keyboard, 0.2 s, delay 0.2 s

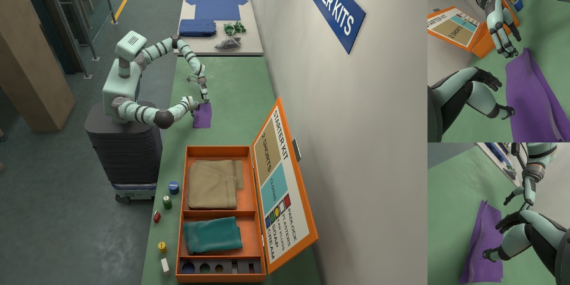R -116 1155 1302, 4 100 8, 37 -9 92, 48, tips 12 9 105, 18 69 105, 3 70 105. L -60 1156 1426, 4 100 -7, -39 8 92, 47, tips 12 -9 105, 17 -69 105, 3 -69 105. Base. Camera 1238, 0 74 67, 100 0 0

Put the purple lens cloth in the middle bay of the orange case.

R> f5 w14 k1 q5 j1 L> d6 f4 s14 i1 e5
